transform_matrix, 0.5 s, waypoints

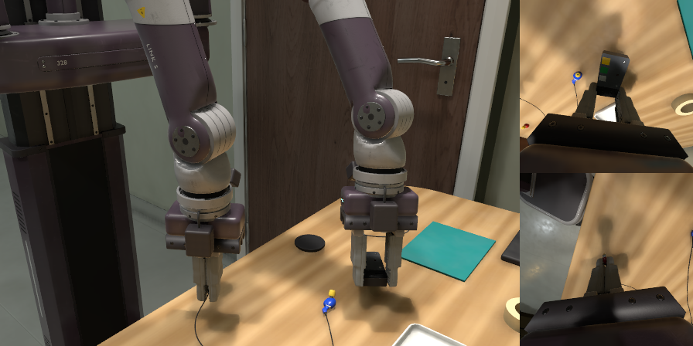R 434 -52 42, -1 0 -100, 77 64 -1, 5. L 580 127 52, 13 -12 -98, 71 70 1, 35. Camera 875 -372 433, -67 64 -38, 69 73 0
right matrix: -0.636 0.772 -0.009 0.434 0.772 0.636 -0.003 -0.052 0.003 -0.009 -1.000 0.042; gripper: 0.005
left matrix: -0.691 0.711 0.130 0.580 0.700 0.703 -0.123 0.127 -0.179 0.006 -0.984 0.052; gripper: 0.035

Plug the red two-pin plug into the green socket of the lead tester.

right matrix: -0.944 0.330 -0.013 0.459 0.330 0.944 -0.001 -0.118 0.012 -0.005 -1.000 0.042; gripper: 0.000
left matrix: -0.975 0.135 0.176 0.531 0.132 0.991 -0.029 0.105 -0.178 -0.005 -0.984 0.062; gripper: 0.025
